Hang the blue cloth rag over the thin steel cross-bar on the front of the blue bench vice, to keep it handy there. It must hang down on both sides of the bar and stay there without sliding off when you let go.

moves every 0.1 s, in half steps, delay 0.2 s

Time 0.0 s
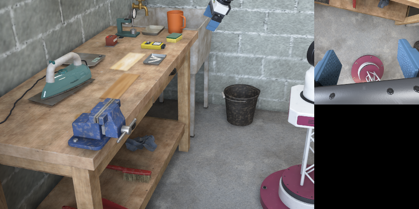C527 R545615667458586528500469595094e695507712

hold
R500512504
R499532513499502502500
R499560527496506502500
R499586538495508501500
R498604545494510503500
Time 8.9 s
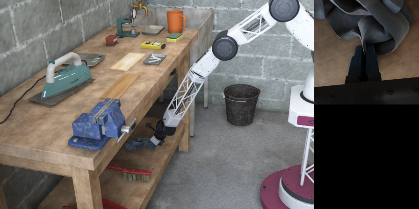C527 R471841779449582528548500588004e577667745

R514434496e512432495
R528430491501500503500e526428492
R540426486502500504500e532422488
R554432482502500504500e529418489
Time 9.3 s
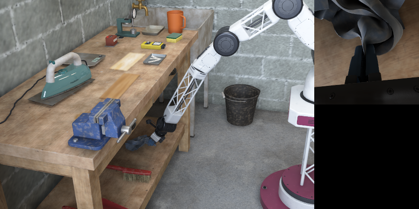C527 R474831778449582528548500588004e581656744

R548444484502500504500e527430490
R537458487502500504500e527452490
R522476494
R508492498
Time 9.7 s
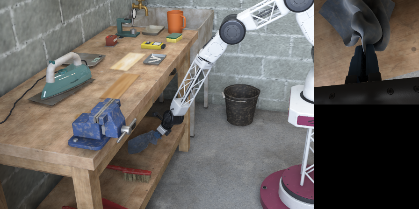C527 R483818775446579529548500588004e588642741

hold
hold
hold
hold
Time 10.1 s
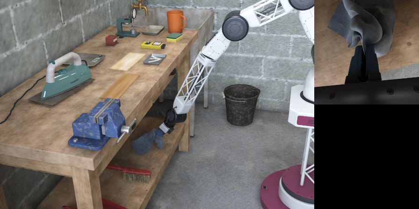C527 R485816774446579529548500588004e588641741

hold
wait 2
R504498498
R517486491
R532472479
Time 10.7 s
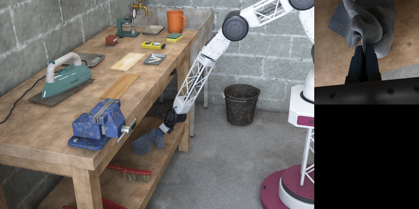C527 R485816774446579529548500588004e589641741

R551454467499500497500e512430486
R568444458e512410484
R573436457499500497500e526410478
R576438456498500496500e544418475
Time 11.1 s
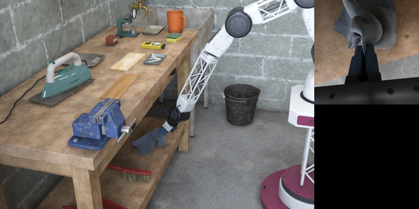C527 R493809769447579529548500588004e592628738

R575438453e550422473
R579436451498500496500
R579432451
R580428449498500496500
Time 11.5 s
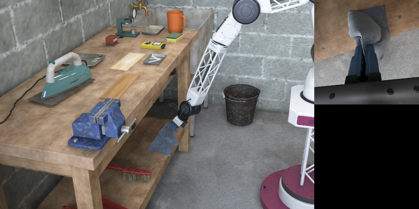C527 R509795760448580528547500588004e603612732

R578426443
R573418436498498496500
R570412430496498495500
R562404423
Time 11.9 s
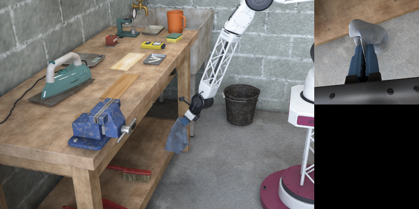C527 R526780748449582527547500588004e616594725

R552400417495500497500
R538398413495498497500
R526398411495498497500
R513396408495498497500
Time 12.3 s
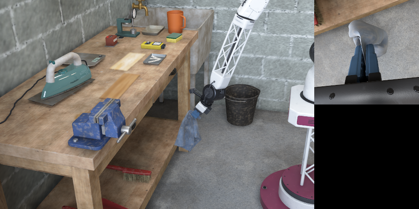C527 R538760732450583524546502589004e628573716

R501396406495498497500
R487398405494498499500
R477400406494498499500
R468400406494498499500
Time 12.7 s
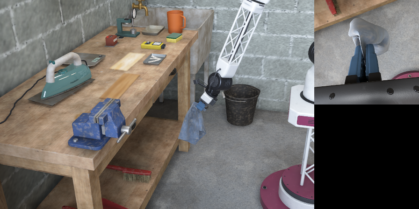C527 R541738713451585520545505589004e633553707

R462402405494498499500
R461402404493498500500
R460402406493496500500
R460402406493496500500
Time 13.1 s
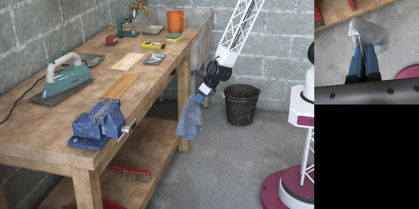C527 R535718693451585516544508590004e634536700

R461402404494498499500
R461402404494498499500
R458404405493498500500
R455406405493498500500
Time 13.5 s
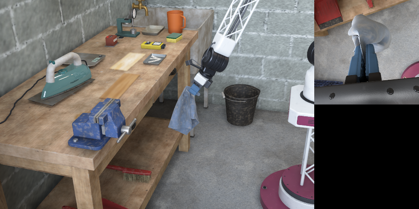C527 R527697674451586512542512590004e636523693

R453410404493498500500
R450416407
R445422407496498500500
R441428406
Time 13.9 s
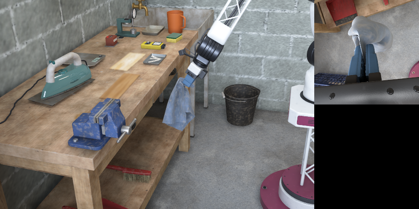C527 R518678654450586507541516590004e640518689

R436432406497498501500
R433440407499498502500
R430446409
R426452412
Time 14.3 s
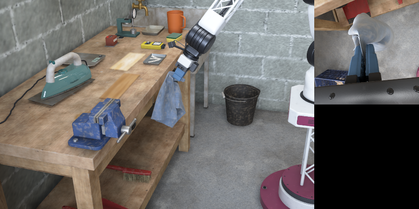C527 R506663634451587506540517590004e637520683

R423458412
R421464413501498503500
R419470417503500502500
R420476422503500502500
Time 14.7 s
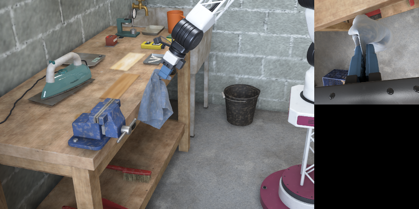C527 R490653615450587506540517590004e629526675

R424480424503500502500
R434486437
R450490455502500501500
R471494474
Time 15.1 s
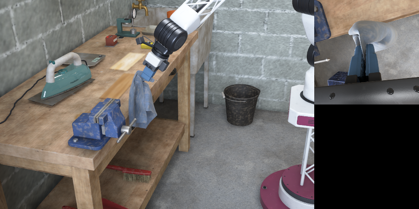C527 R474648599450586508540514591004e617534665

R488498489
hold
hold
hold
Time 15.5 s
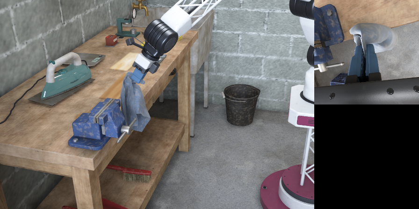C527 R469647594450586509540514591004e615537663

hold
hold
hold
hold
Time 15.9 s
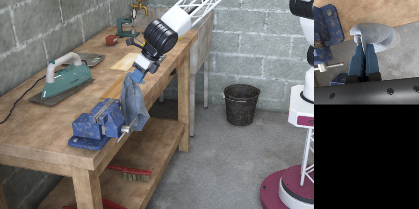C527 R469647594450586509540514591004e615537663

hold
hold
hold
hold
